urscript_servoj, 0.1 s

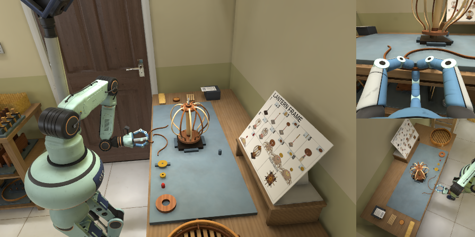R joints -71 81 118 -113 104 -43, 303 310 28, 99 11 0, 10 -86 -50, 10, tips 0 -12 133, 10 5 133, -13 8 134. Torso joints 307. Base. Camera 438 -853 851, 4 85 -52, 100 -7 -5
servoj([-1.2352, 1.4213, 2.0547, -1.9656, 1.8082, -0.7498])
rq_move(237)
set_thumb([0.000, -0.012, 0.133])
set_index([0.010, 0.005, 0.133])
set_middle([-0.013, 0.008, 0.134])
set_torso([0.307])
set_base([0.000, 0.000, 0.0000])

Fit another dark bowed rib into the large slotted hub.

rq_move(240)
set_thumb([0.000, -0.014, 0.132])
set_index([0.005, 0.002, 0.132])
set_middle([-0.012, 0.008, 0.133])
